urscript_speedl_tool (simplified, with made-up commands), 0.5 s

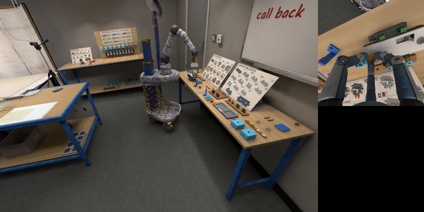R 375 582 1595, 1 100 0, 66 -1 75, 19, tips 0 -17 146, 16 8 146, -15 9 145. Base. Camera 1392, -5 53 85, 100 9 0

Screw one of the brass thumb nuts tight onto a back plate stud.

speedl(in_tool([0.000, 0.001, 0.000, -0.01, 0.01, 2.03]), a=5)
rq_move(249)
set_thumb([0.000, 0.000, 0.000])
set_index([-0.003, 0.000, -0.001])
set_middle([0.000, 0.000, 0.000])
set_base([0.000, 0.000, 0.000])
